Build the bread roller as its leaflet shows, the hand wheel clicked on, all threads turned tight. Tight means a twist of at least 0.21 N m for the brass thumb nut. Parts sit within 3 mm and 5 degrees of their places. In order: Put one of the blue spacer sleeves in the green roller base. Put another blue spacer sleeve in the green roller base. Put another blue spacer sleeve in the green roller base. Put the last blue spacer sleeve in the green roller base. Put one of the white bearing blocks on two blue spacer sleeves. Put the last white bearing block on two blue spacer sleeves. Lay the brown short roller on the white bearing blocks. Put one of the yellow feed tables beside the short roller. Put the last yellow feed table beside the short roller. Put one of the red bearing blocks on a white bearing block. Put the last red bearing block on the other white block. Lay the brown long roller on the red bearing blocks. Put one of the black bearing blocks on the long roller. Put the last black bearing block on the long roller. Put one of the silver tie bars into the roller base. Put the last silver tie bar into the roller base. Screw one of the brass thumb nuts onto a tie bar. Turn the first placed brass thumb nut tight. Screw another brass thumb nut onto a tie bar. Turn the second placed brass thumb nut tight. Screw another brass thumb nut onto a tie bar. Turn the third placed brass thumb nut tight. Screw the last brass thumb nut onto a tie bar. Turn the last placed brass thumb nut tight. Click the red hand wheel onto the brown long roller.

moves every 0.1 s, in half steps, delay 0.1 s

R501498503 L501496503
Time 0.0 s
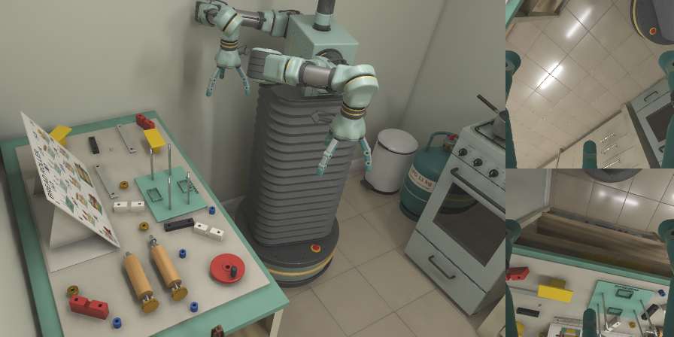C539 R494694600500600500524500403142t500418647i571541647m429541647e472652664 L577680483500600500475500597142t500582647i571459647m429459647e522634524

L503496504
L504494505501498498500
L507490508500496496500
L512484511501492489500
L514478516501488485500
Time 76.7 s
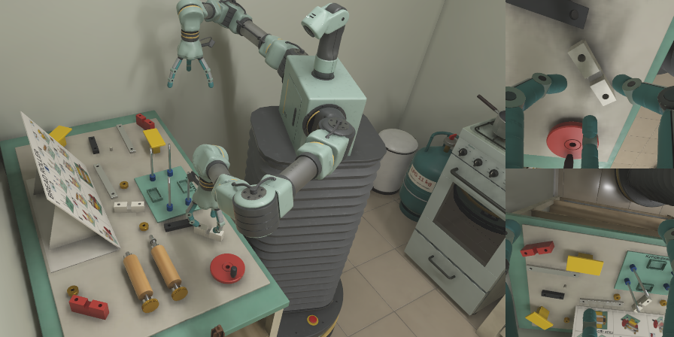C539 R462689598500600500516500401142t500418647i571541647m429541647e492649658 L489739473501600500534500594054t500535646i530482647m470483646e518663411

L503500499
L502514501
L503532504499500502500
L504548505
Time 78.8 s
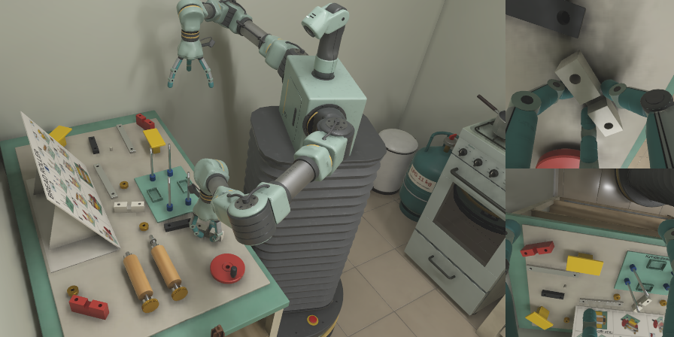C539 R462689598500600500516500401142t500418647i571541647m429541647e492649658 L489752474500600500534500594027t500521648i517488648m482488648e516671413

Lt500486494i493511495m508511495
Lt500484492i494512495m507512495
hold
L503494499
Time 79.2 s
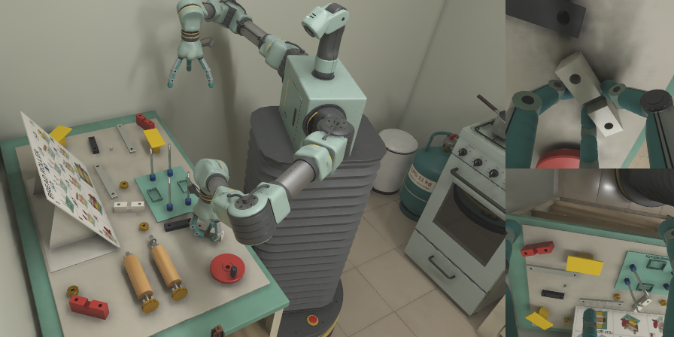C539 R462689598500600500516500401142t500418647i571541647m429541647e492649658 L489752474500600500534500594026t500521647i517489648m482488648e516671413

L503474499
L502448501
L502418501500488500500
L501396503500476500500
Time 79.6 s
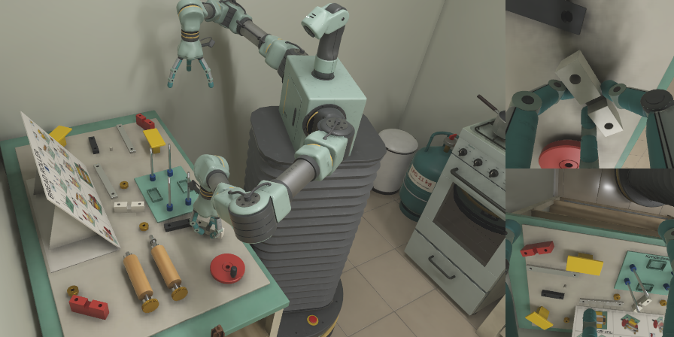C539 R462689598500600500516500401142t500418647i571541647m429541647e492649658 L489745474500600500532500595026t500521647i517489648m482489648e517667412

L493380510500458500500
L483378520500446500500
L461392545500440500500
L441410566500440500500
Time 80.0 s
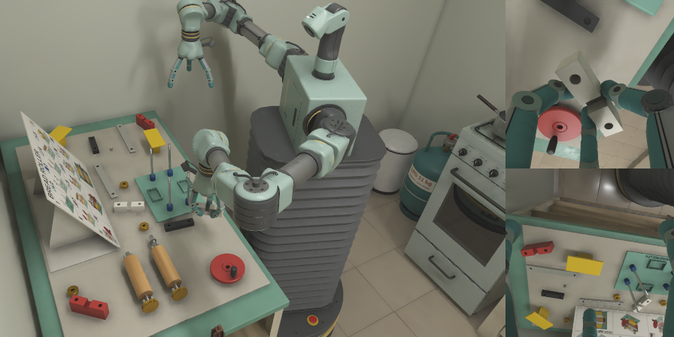C539 R462689598500600500516500401142t500418647i571541647m429541647e492649658 L486724477499600500503500600026t500521647i517489648m482489648e515657414

L426428583500440500500
L419438587501442498500
L421444587500444500500
L427450580500448500500
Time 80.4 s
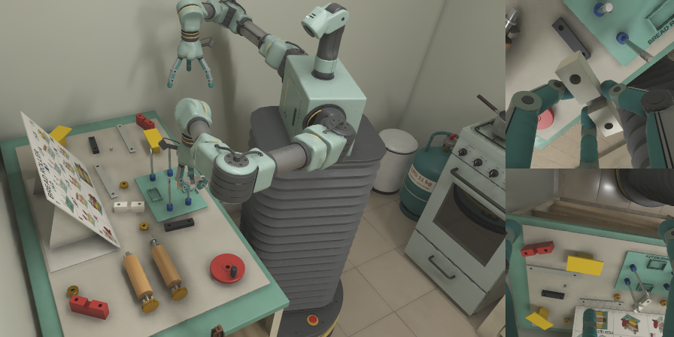C539 R462689598500600500516500401142t500418647i571541647m429541647e492649658 L470711494500600500463500593026t500521647i517489648m482489648e501651428

L450480557502462501500
L473512531502478501500
L493524510
hold
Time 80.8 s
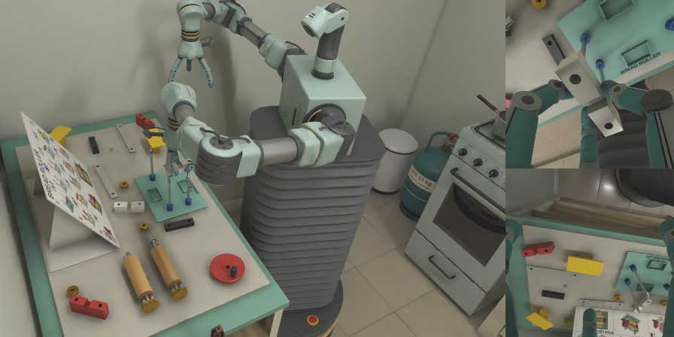C539 R462689598500600500516500401142t500418647i571541647m429541647e492649658 L464712500501600500451500587026t500521647i517489648m482489648e495652436

hold
hold
hold
hold
L500502500
